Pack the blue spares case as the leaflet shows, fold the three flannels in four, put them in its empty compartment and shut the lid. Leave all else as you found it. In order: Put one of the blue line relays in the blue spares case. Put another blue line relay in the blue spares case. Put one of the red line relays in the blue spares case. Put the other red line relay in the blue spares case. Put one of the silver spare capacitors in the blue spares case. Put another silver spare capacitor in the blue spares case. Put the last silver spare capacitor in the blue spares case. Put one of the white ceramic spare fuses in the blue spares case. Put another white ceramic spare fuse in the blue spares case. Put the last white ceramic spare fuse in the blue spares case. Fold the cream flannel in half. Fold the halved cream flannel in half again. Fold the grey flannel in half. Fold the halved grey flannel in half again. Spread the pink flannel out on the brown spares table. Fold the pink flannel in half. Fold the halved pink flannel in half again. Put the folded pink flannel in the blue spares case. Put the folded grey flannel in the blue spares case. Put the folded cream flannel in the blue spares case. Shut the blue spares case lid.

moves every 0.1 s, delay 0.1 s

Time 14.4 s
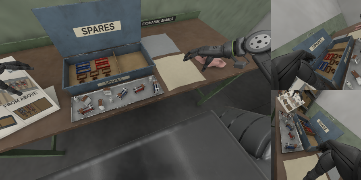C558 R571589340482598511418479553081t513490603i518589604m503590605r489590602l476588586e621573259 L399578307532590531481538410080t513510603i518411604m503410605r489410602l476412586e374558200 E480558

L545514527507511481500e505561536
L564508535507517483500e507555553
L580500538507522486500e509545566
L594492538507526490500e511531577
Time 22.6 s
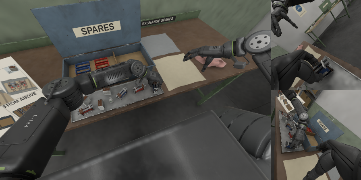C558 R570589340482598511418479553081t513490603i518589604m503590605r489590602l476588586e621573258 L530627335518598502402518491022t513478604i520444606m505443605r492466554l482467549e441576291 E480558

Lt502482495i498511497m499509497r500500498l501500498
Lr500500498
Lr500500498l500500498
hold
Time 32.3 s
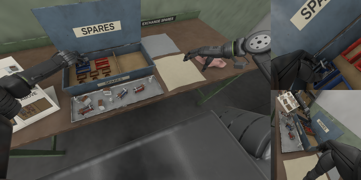C558 R571589340482598511418479553081t513490603i518589604m503590605r489590602l476588586e621573258 L408620380490596527535529411021t513478605i519445606m505444605r491464547l482465543e400565277 E480558

L498501498
L499502498
L499503498
L500503499
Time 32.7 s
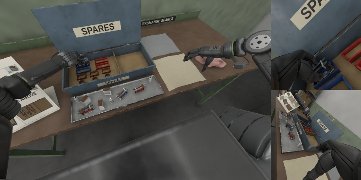C558 R571589340482598511418479553081t513490603i518589604m503590605r489590602l476588586e621573258 L408621380490596527535529411021t513478605i519445606m505444605r491464547l482465543e400566276 E480558

L500504499t502482494
hold
L501503499
L500499499
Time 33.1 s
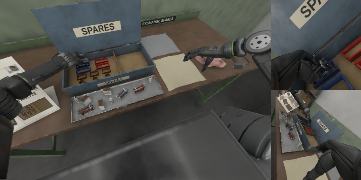C558 R571589340482598511418479553081t513490603i518589604m503590605r489590602l476588586e621573258 L407622380490596527535529411021t513478604i519445606m505444605r491464547l482465543e400566277 E480558

hold
hold
hold
hold
hold
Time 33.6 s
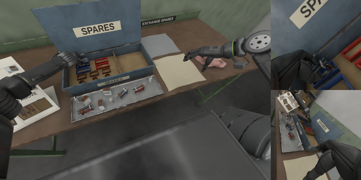C558 R571589340482598511418479553081t513490603i518589604m503590605r489590602l476588586e621573258 L407622380490596527535529411021t513478604i519445606m505444605r491464547l482465543e400566276 E480558

L501499499
hold
L501498499
L501497499
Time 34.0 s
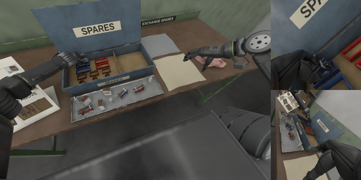C558 R571589340482598511418479553081t513490603i518589604m503590605r489590602l476588586e621573258 L408621380490596527535529411021t513478604i519445606m505444605r491464547l482465543e400566276 E480558

L500496498
L499496498500500501500
L498497498499500502500
L499498499499500504500
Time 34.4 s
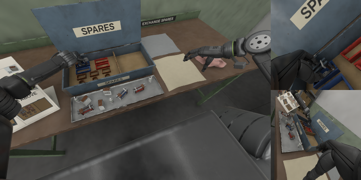C558 R571589340482598511418479553081t513490603i518589604m503590605r489590602l476588586e621573258 L408621380490596527535529411021t513478604i519445606m505444605r491464547l482465543e400566276 E480558

L500499499498500506500
L502499499498500507500
L502500499498500507500t501482495
L502500499498499506500
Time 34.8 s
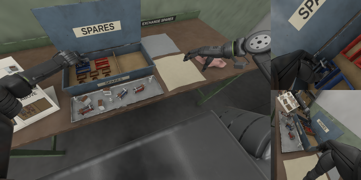C558 R571589340482598511418479553081t513490603i518589604m503590605r489590602l476588586e621573258 L408621380485596525533529410021t514478604i519445606m505444605r491464547l482465543e401565277 E480558

L502500500498499505500
L501499499499499504500
L500499499499500503500
hold
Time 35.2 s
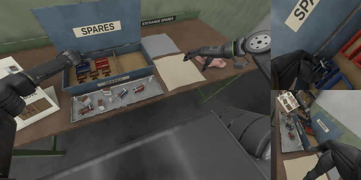C558 R571589340482598511418479553081t513490603i518589604m503590605r489590602l476588586e621573258 L408621380478595523532529410021t513478605i519445606m505444605r491464547l482465543e403565279 E480558

hold
hold
hold
L500500499
hold
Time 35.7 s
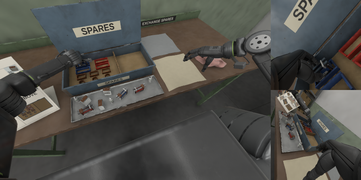C558 R571589340482598511418479553081t513490603i518589604m503590605r489590602l476588586e621573258 L408621380477595523531529410021t513478605i519445606m505444605r491464547l482465543e403565279 E480558

L500502498t500482494
L499502498
L499502498
L499502499
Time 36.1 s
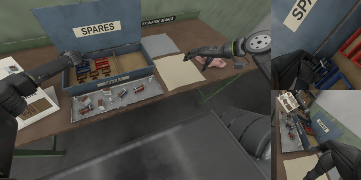C558 R571589340482598511418479553081t513490603i518589604m503590605r489590602l476588586e621573258 L408622380477595523531529410021t513478604i519445606m505444605r491464547l482465543e403566279 E480558

hold
hold
L500500498
hold
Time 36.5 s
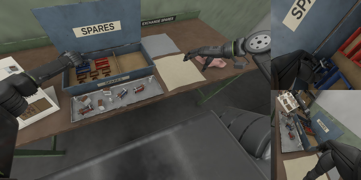C558 R571589340482598511418479553081t513490603i518589604m503590605r489590602l476588586e621573258 L408622380477595523531529410021t513478604i519445606m505444605r491464547l482465543e404566279 E480558

hold
Lt500489497i500507498m500505498
Lt500498500i500501500m500501500
Lt500501500i500499500m500499500
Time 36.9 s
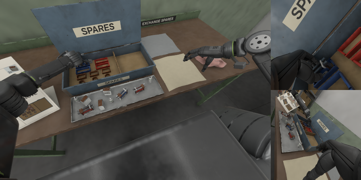C558 R571589340482598511418479553081t513490603i518589604m503590605r489590602l476588586e621573258 L408623380477595523532529410022t513479604i520444606m505444605r491464547l482465543e404566279 E480558

Lt500501500i499499500m500499500
Lt500502500i500498500m500498500
Lt500502500i500498500m500498500
Lt500503500i500497500m500497500
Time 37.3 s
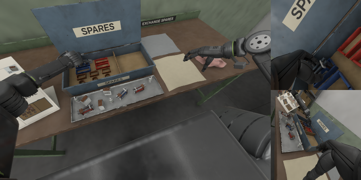C558 R571589340482598511418479553081t513490603i518589604m503590605r489590602l476588586e621573258 L408623380477595523531529410026t513481604i519442606m505442606r491464547l482465543e404566279 E480558

Lt500501500
hold
hold
hold
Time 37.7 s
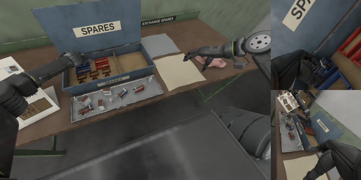C558 R571589340482598511418479553081t513490603i518589604m503590605r489590602l476588586e621573258 L408623380477595523531529410030t513482604i519439606m505439606r491464547l482465543e404566279 E480558

hold
L499498499
L499496499
L499494499
L500492498
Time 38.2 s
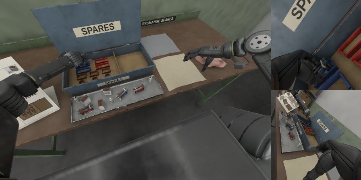C558 R571589340482598511418479553081t513490603i518589604m503590605r489590602l476588586e621573258 L408622380477595522531529410030t513482604i519439606m505439606r491464547l482465543e404566279 E480558

L500491498
L500491498m500501500
L499492499i500499500r500500501l500500501
L499492499i500500499r500501504l500500503
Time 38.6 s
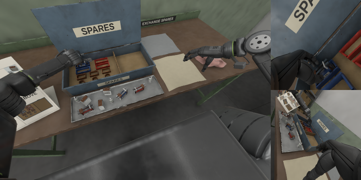C558 R571589340482598511418479553081t513490603i518589604m503590605r489590602l476588586e621573258 L408620380477595523531529410030t513482604i519439606m505439606r491464547l482465543e403565279 E480558

L499492499i501500499r500501503l500502504
L500492499r500501505l500501502
L500492499r500500503l501502503
L500491499r500499503
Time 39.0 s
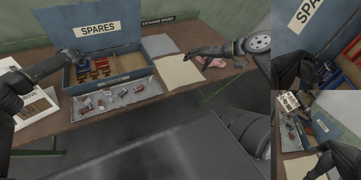C558 R571589340482598511418479553081t513490603i518589604m503590605r489590602l476588586e621573258 L408618380477595523531529410030t513482604i520439605m505440606r491465551l481466546e402564279 E480558

L499491498r500500502l501501502
L499491498l500500502
L499492498
L500492499r500501501
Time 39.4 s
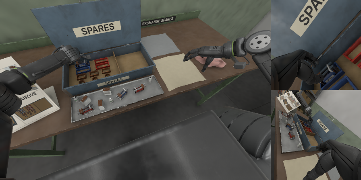C558 R571589340482598511418479553081t513490603i518589604m503590605r489590602l476588586e621573258 L408615380477595523531529410030t513482604i520439605m505440606r492465554l482467549e402562278 E480558

L500492499
L500492499e500493501
L500493499
L499495499
